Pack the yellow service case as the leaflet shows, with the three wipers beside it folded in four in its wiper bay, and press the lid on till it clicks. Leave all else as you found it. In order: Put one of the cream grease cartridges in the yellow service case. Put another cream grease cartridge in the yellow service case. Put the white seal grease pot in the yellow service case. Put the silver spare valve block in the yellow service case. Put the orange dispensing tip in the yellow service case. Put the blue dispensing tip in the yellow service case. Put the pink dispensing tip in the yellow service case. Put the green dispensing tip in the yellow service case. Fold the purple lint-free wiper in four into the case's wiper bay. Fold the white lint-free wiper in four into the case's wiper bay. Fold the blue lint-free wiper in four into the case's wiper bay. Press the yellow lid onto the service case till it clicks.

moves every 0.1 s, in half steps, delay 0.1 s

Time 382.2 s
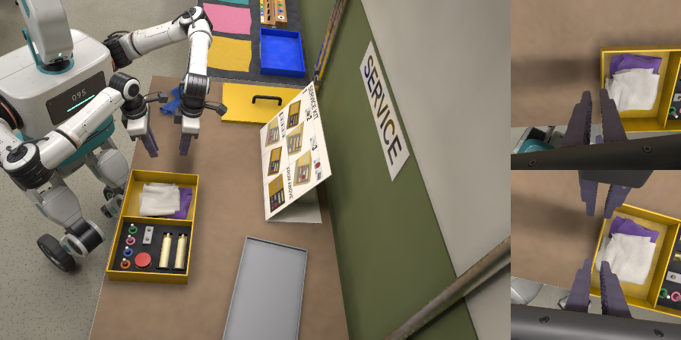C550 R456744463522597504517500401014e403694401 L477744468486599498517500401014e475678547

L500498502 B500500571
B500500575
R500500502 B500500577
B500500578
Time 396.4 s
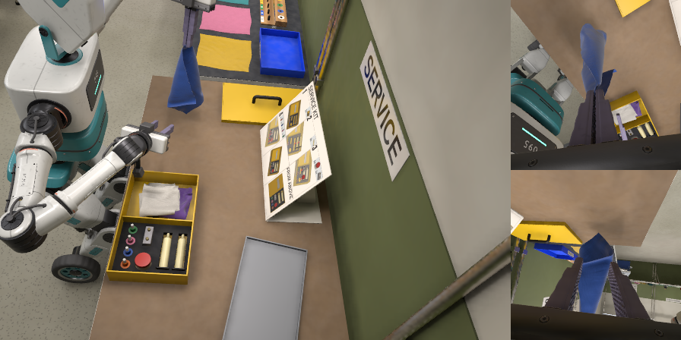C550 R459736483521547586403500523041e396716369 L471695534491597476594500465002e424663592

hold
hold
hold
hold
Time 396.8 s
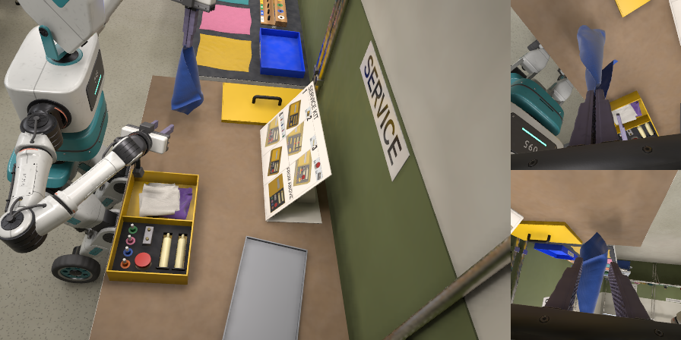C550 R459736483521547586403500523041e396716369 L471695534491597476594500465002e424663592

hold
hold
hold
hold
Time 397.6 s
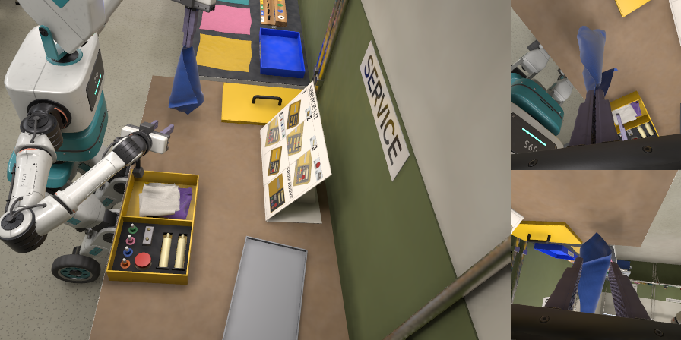C550 R459736483521547586403500523041e396716369 L471695534491597476594500465002e424663592

hold
hold
hold
hold
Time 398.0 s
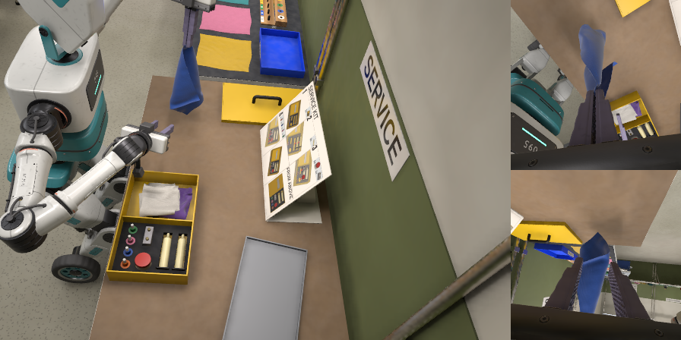C550 R459736483521547586403500523041e396716369 L471695534491597476594500465002e424663592

hold
hold
hold
hold
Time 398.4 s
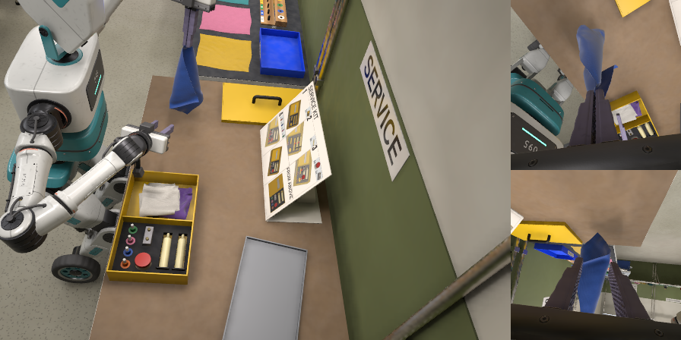C550 R459736483521547586403500523041e396716369 L471695534491597476594500465002e424663592

hold
hold
hold
hold
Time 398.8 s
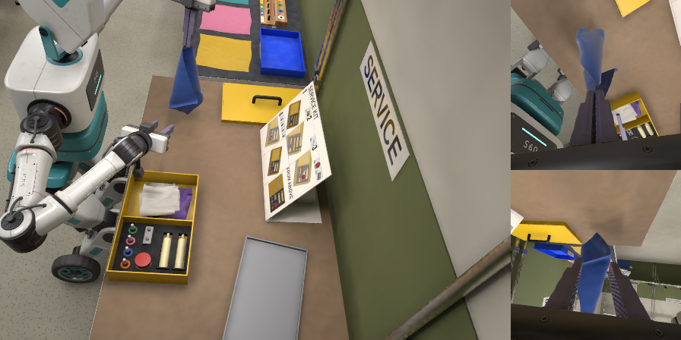C550 R459736483521547586403500523041e396716369 L471695534491597476594500465002e424663592

hold
hold
hold
hold
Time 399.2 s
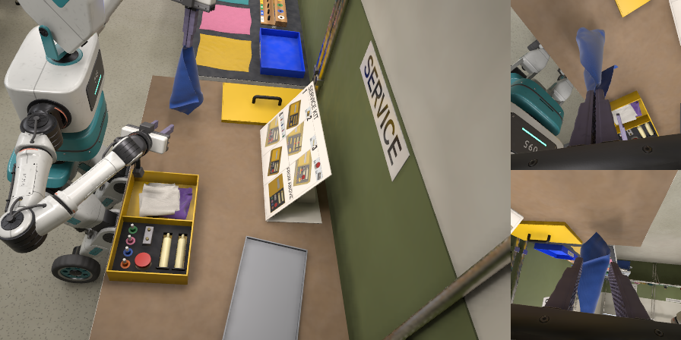C550 R459736483521547586403500523041e396716369 L471695534491597476594500465002e424663592

hold
hold
hold
hold
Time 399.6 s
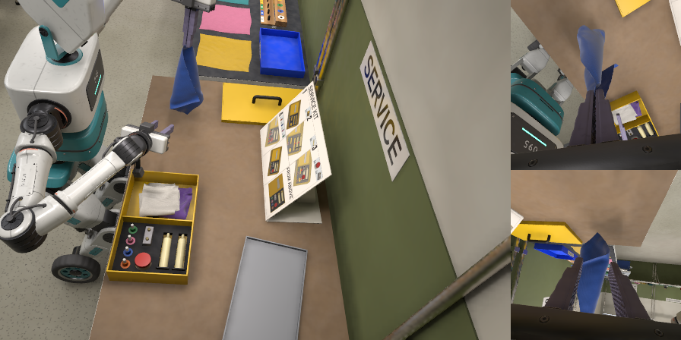C550 R459736483521547586403500523041e396716369 L471695534491597476594500465002e424663592

hold
hold
hold
hold
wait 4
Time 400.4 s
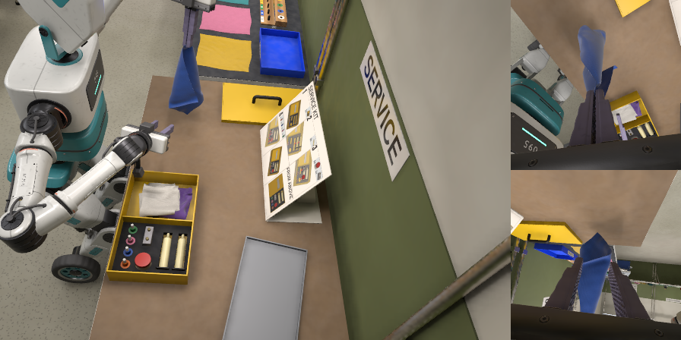C550 R459736483521547586403500523041e396716369 L471695534491597476594500465002e424663592

hold
hold
hold
hold
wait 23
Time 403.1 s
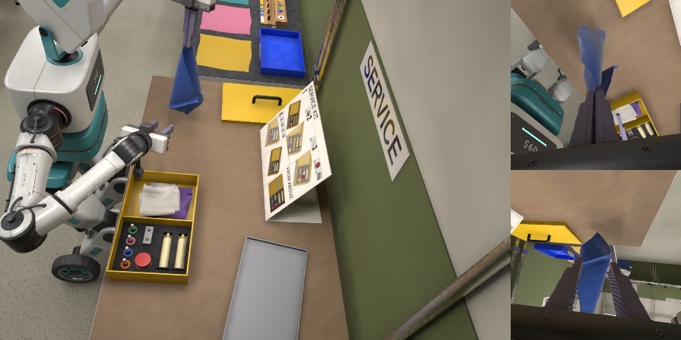C550 R459736483521547586403500523041e396716369 L471695534491597476594500465002e424663592

hold
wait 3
L500500500500502500500
L500500500500504498500
L500500500502508498500e499494494
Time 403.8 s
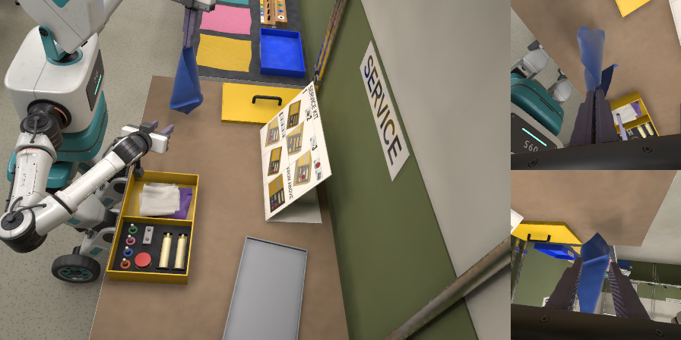C550 R459736483521547586403500523041e396716369 L471695534491597476593500464002e424663592

L500500500502514498500
L500502500504518498500
L500504502504522498500
L500502500504526498500
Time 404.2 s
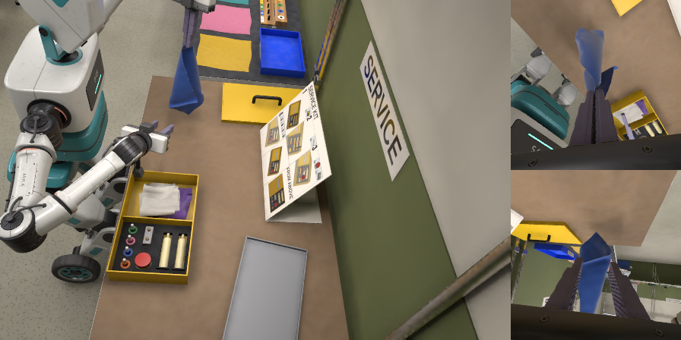C550 R459736483521547586403500523041e396716369 L471695534489597479589500454002e425662590

L498502500504532496500
L496502500506534497500
L496502502506536497500
L496504500505538494500
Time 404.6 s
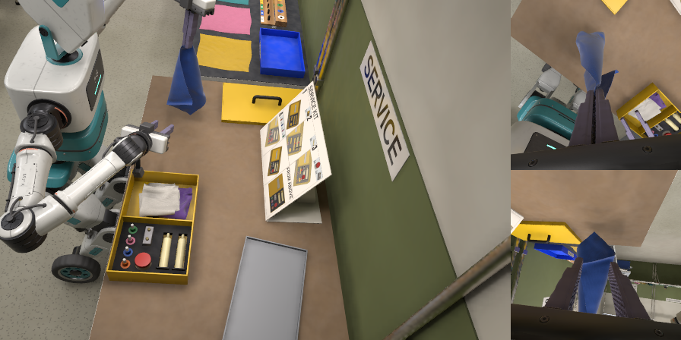C550 R459736483521547586403500523041e396716369 L471696535487598486575500434002e427663586

L496504502505538494500e495492490
L496502502505536494500
L494502499503536494500e493490491
L494502499502538496500e487486493
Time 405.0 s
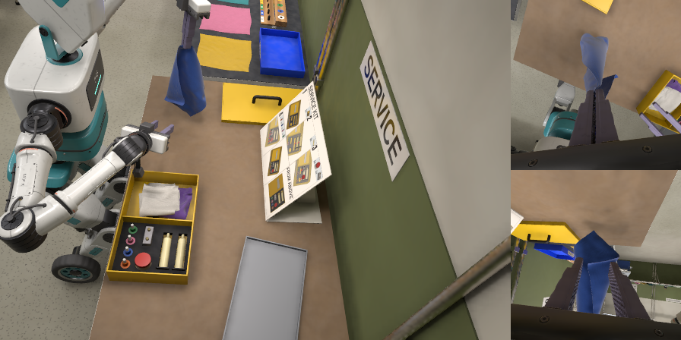C550 R459736483521547586403500523041e396716369 L470696535488599492554500416002e426661585

L494502501502538496500
L494502499503538494500
L496502502501536494500e490492499
L496500502500536496500e484486497
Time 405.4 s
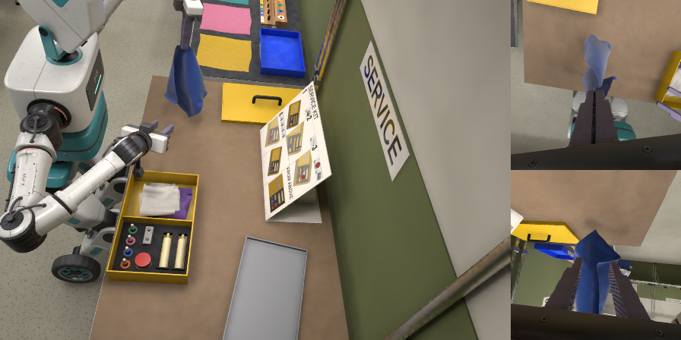C550 R459736483521547586403500523041e396716369 L468697535490599497531500405002e425660584

L494500499500538496500
L496502500500538496500
L498502502500536496500
L496502502500536498500e490494499
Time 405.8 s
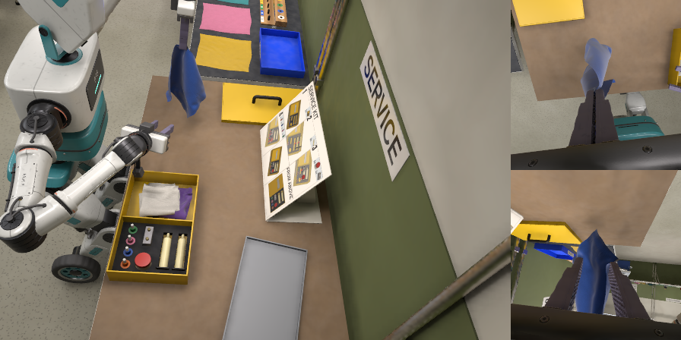C550 R459736483521547586403500523041e396716369 L467697535493600499503500400002e423658584

L496502500500538498500
L498500500500538498500
L500500502500536500500e502500502
L500500502500536500500
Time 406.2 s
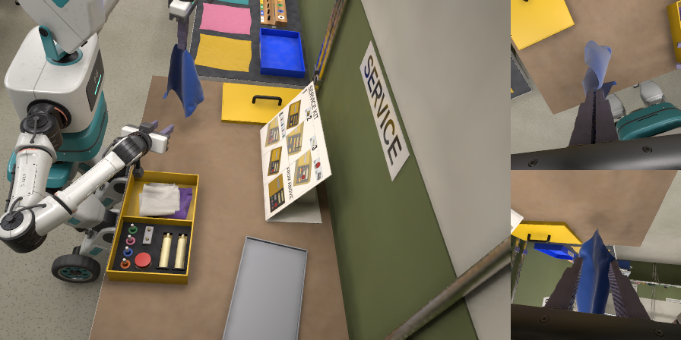C550 R459736483521547586403500524041e396716369 L467697535495600501475500403002e422658585

L500500500500538500500e492492495
L502500500500538500500
L504498500500536500500
L504500500500536500500e502502496
